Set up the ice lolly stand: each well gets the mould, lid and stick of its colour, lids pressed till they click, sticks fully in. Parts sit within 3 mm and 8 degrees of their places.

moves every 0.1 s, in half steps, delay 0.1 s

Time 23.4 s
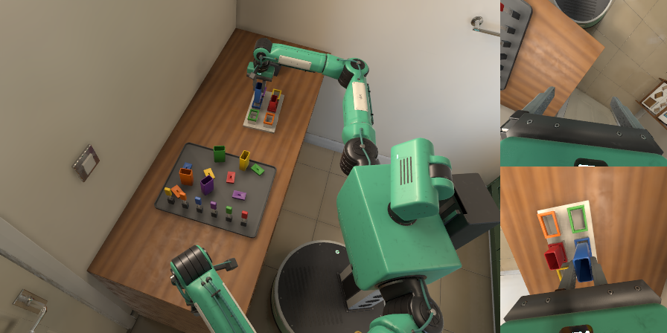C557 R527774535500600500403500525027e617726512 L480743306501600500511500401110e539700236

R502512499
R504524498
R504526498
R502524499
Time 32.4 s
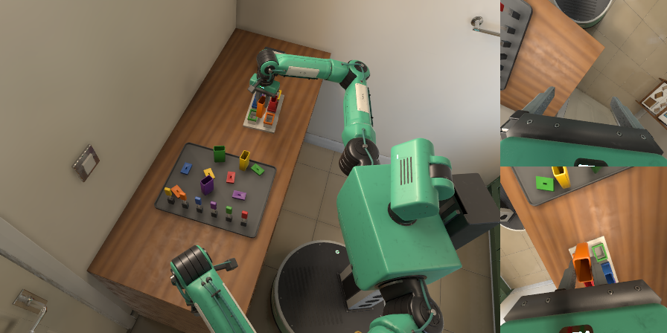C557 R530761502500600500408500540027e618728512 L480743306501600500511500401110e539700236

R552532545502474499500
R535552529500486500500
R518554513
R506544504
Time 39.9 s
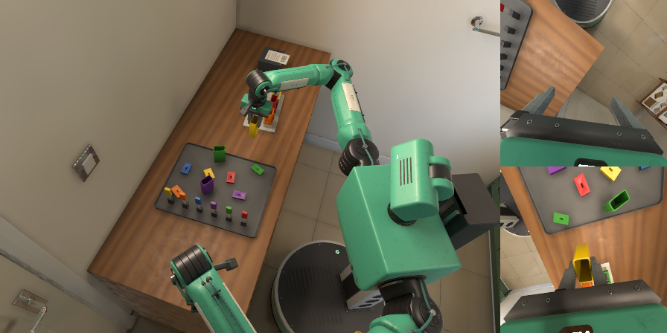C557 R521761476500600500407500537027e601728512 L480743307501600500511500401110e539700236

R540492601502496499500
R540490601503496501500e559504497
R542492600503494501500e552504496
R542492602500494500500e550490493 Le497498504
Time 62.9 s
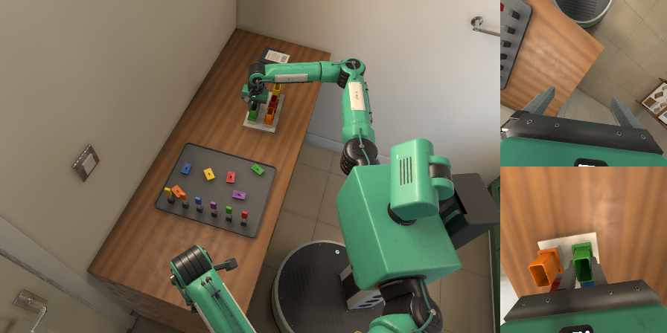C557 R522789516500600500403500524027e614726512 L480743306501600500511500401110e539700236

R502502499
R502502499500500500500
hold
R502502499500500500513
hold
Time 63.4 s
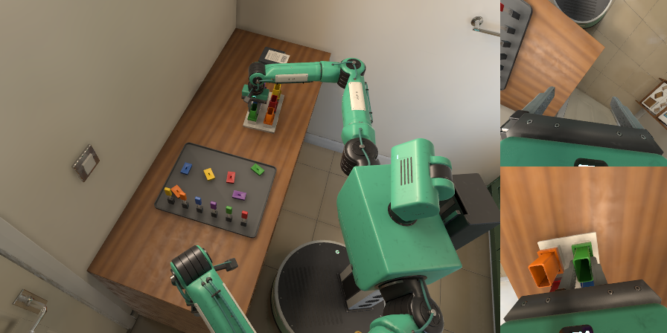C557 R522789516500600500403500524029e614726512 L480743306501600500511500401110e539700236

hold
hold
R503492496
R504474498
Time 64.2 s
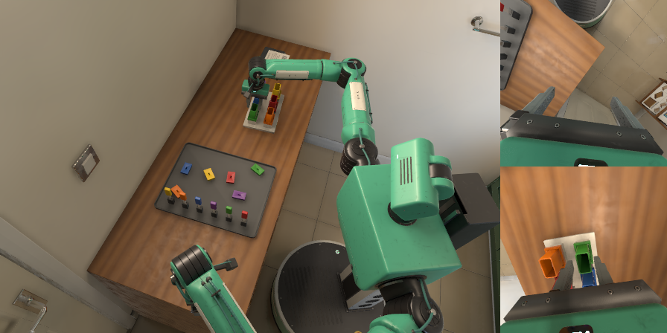C557 R521779514500600499403500524040e614726512 L480743307501600500511500401110e539700236

R481484422500496500500
R475504407500494500500
R475514403500494500503
R475518398500496500500
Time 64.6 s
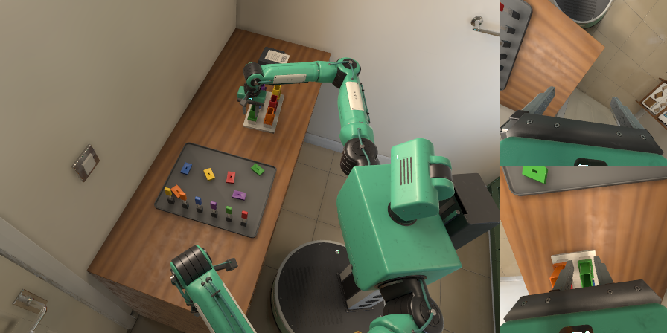C557 R516777497500600500402500521040e609726512 L480743306501600500511500401110e539700236

R475518398500496500500
R474516399500494500500
R473516397
R474516399498496501500
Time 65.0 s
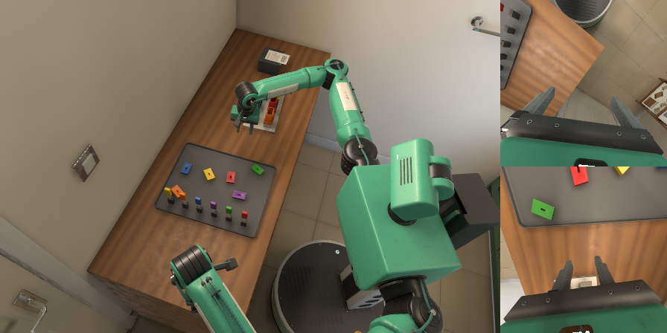C557 R510781476500600500402500517043e597728512 L480743306501600500511500401110e539700236

R475516398499494503500
R475516398501494502500e418512483
R475516401500496500503e412510477
R474516404500496500500e415510474
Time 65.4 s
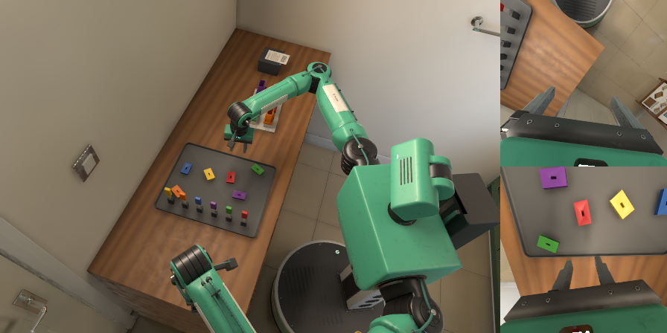C557 R504785455500600500401500514043e581731509 L480743307501600500511500401110e539700236

R476518409500494500500
R483524426
R489534447
R496538470
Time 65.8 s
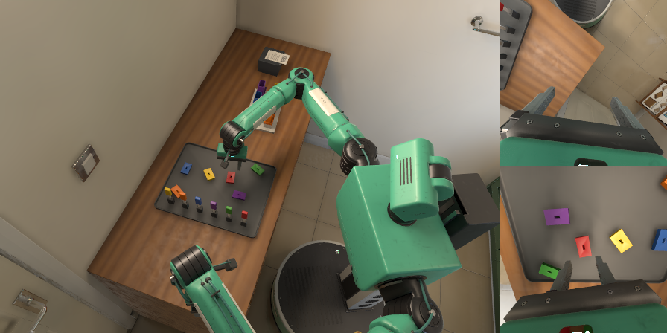C557 R498790437500600500401500511046e565733504 L479743306501600500511500401110e539700236

R501534488498498501500
R501524497
R502510499
hold
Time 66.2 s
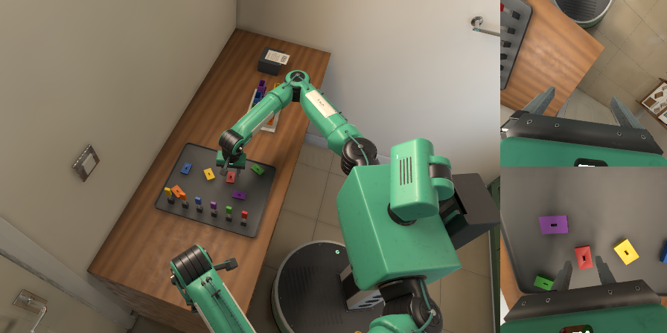C557 R498797435500600500401500510046e562736502 L480743307501600500511500401110e539700236

hold
R500516500
R501534502501500502500
R501540502
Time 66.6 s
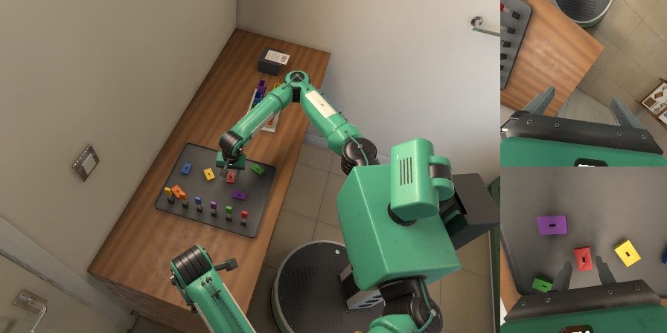C557 R498800435500600500401500510046e562736502 L480743306501600500511500401110e539700236

R502534499
R502520499
hold
R502500499500500500460
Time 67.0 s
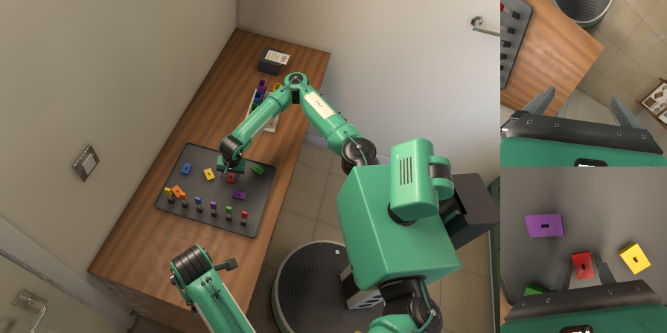C557 R498806435499600500401499510046e561738502 L480743306501600500511500401110e539700236

R502500499500500500460
R504500498500500500464
hold
hold
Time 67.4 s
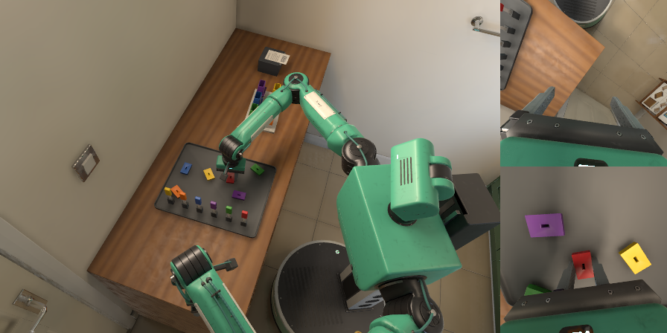C557 R498806435500600500401499510031e561738502 L480743306501600500511500401110e539700236

hold
hold
hold
hold
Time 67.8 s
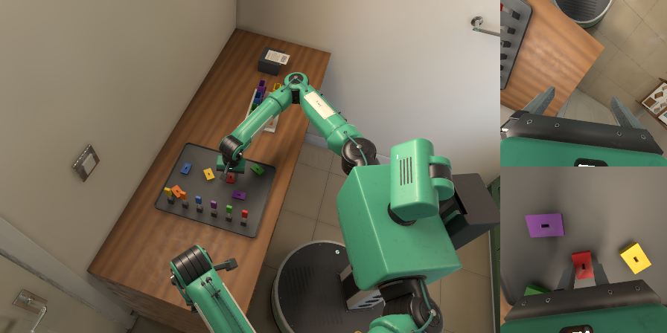C557 R498806435499600500401499510031e561738502 L480743306501600500511500401110e539700236

R502478499
R502452499
R501422497
R504404498e499472503
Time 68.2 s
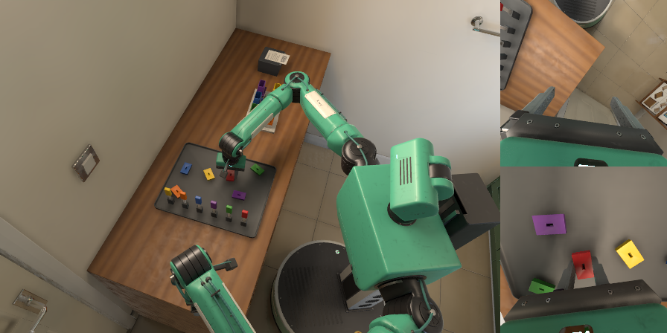C557 R498799435500600500401500510031e562737502 L479743307501600500511500401110e539700236

R504396503
R507398510
R518422531
R529446557500502500500
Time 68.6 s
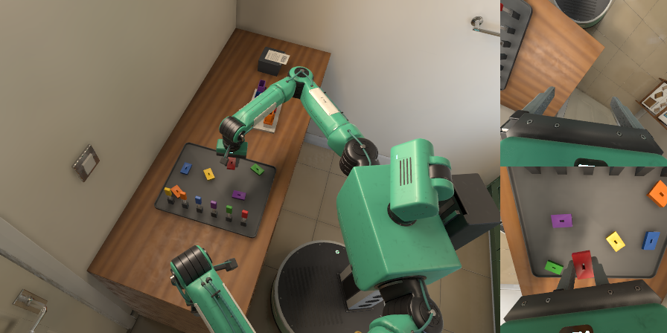C557 R499778437499600500401499510031e563732503 L480743306501600500511500401110e539700236

R540470579500504500500
R545484589500506500500
R547492593
R548492595500504500500
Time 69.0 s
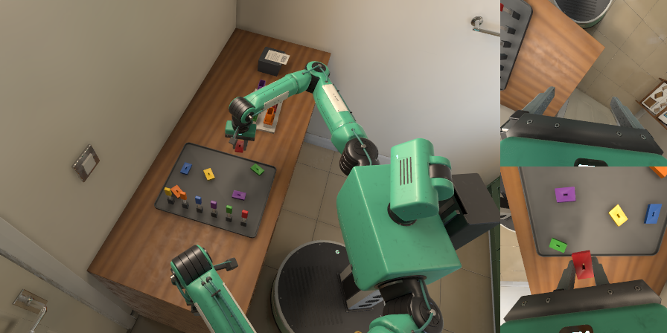C557 R507773454499600499401499513031e579729509 L480743307501600500511500401110e539700236

R548492595500504500500
R548492595500504500500
R548494595500504500500
R548492595500506500500e578500503
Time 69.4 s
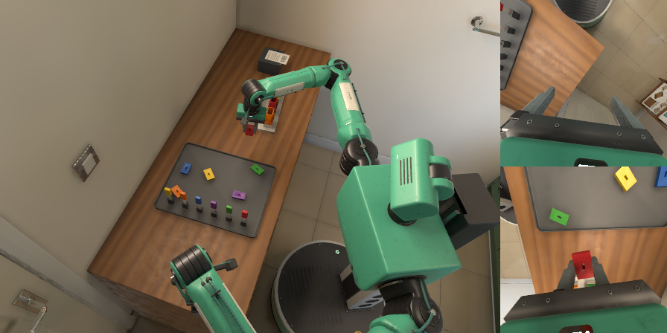C557 R517772475499600499401499516031e600728512 L480743306501600500511500401110e539700236

R548492595
R548492595502504499500
R547492593502504499500
R548492595500504500500
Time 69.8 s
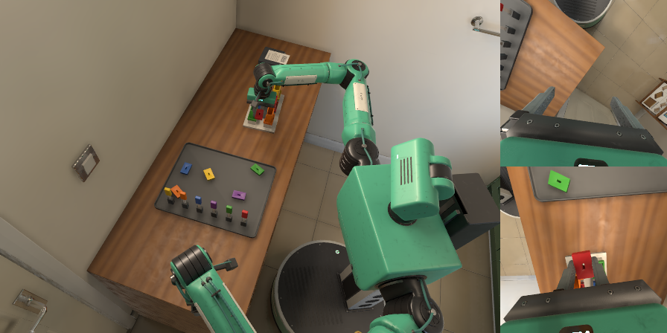C557 R527771495499600499402499519031e617727512 L480743307501600500511500401110e539700236

R548492595500504500500e547500492
R548492595500506500500e543506492
R546492591
R543494586502504499500
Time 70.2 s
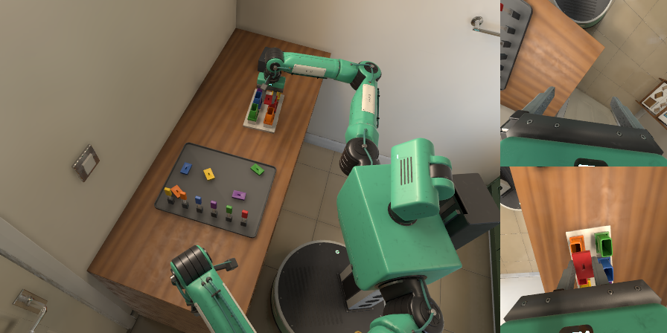C557 R537769516499600498403499523031e629727510 L480743307501600500511500401110e539700236

R537504569502504499500
R527516549
R516526528
R507530510e500504500
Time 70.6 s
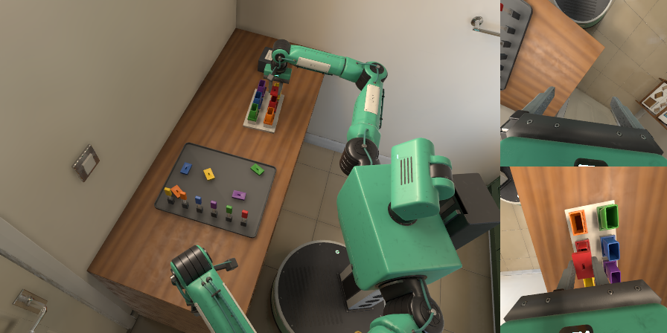C557 R544772529499600498403500525031e634726508 L480743306501600500511500401110e539700236

R503522501e498508501
R502508499
hold
R504500498
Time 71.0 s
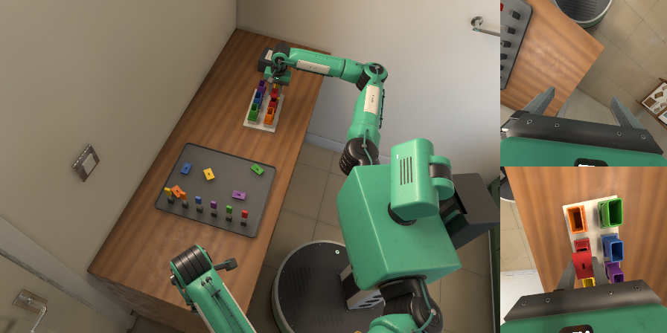C557 R545776530499600498403500524031e635727508 L480743307501600500511500401110e539700236

hold
hold
R503510496
R503524496
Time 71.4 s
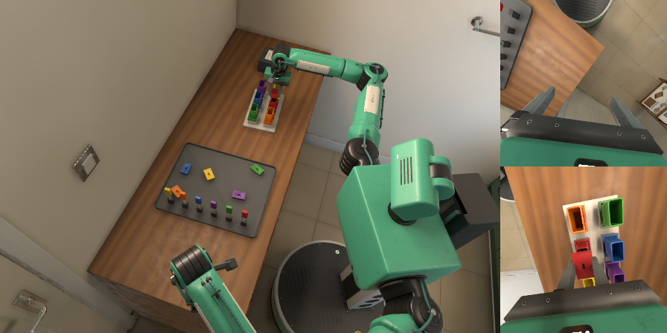C557 R545776530499600498403500524031e635727508 L480743306501600500511500401110e539700236

R504522498
R504510498
hold
R502498499
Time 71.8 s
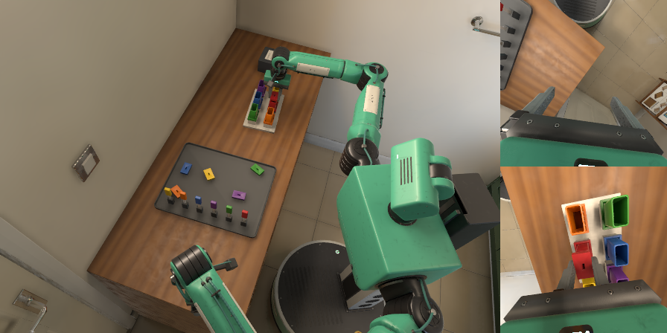C557 R545781530499600498403500524031e635727508 L480743307501600500511500401110e539700236

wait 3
R501500497
R499502498501502502500
R499504498
R502508499
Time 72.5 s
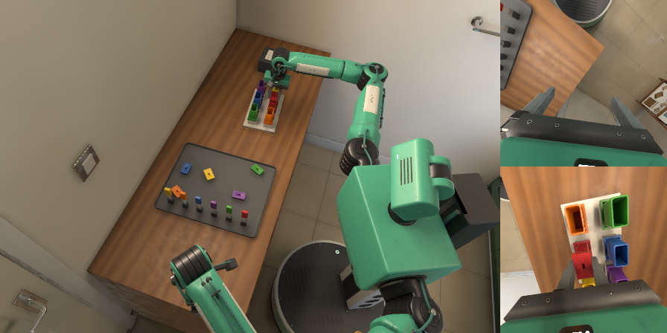C557 R544781530499600499403499525031e635727508 L480743306501600500511500401110e539700236

R504512498
R504516498
R502520499
R502524499
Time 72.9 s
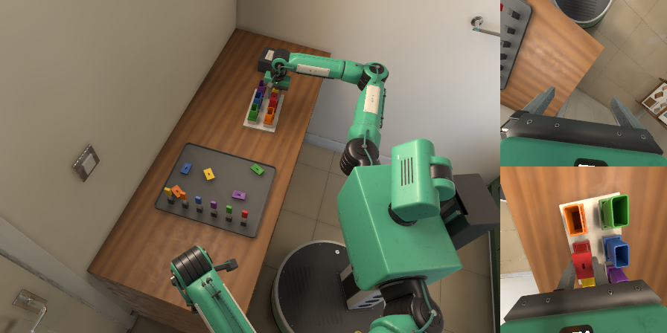C557 R544782530498600498403499525031e635726508 L480743306501600500511500401110e539700236

R502524499
hold
hold
hold
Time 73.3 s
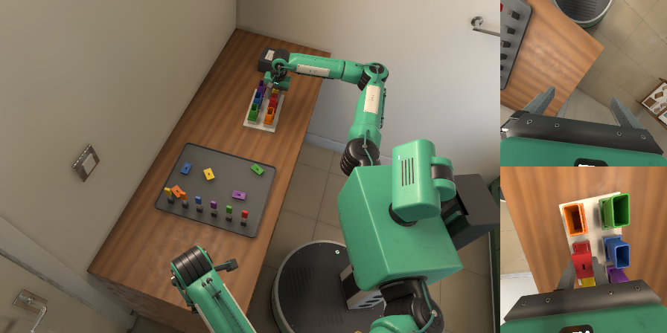C557 R544783530498600499403499526031e635726508 L480743306501600500511500401110e539700236

R502502499
R502482499501500497500e498504501
R502460499510498497500e498504501
R504446498516498496500
R504464496513500495500
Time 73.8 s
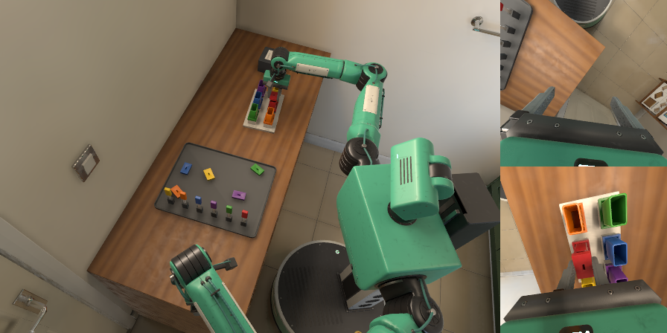C557 R544780531500600501403499525031e635727508 L479743307501600499511499401110e539700236

R503492496507500496500
R500506500
hold
R504500498
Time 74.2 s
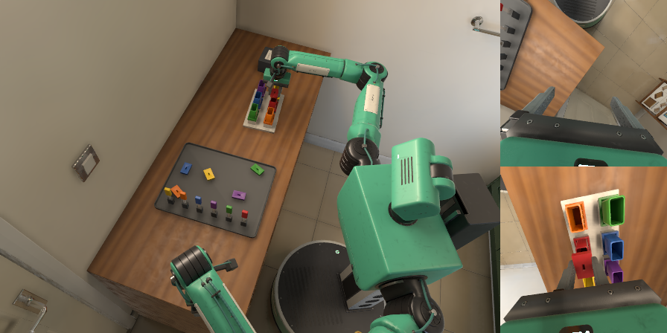C557 R544776530502600508403500525031e634726508 L480743306501600500511500401110e539700236

R504498498501500502500
hold
hold
R503510496
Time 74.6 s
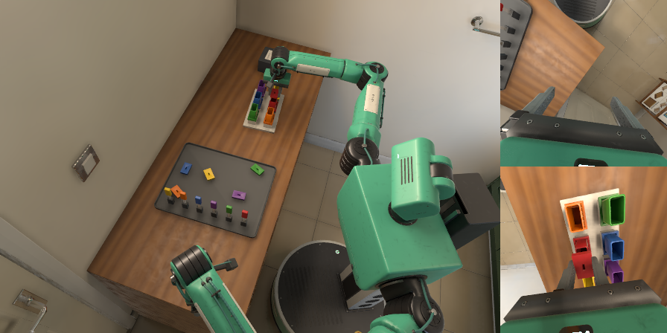C557 R545776530502600508403500525031e635726508 L480743306501600500511500401110e539700236

R504520496
R505518497
R504508498
hold
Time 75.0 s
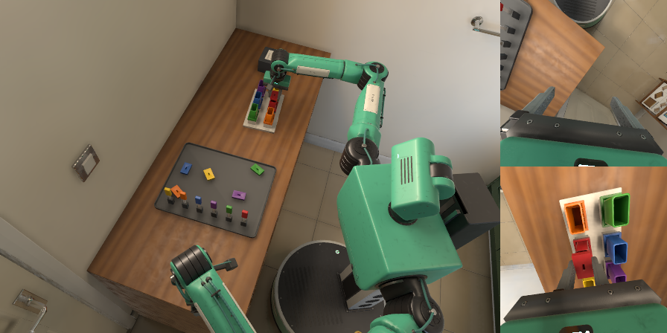C557 R545780530502600508403500525031e635726508 L480743307501600500511500401110e539700236

hold
hold
R502498499
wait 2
R502502499503500501500
R502508499
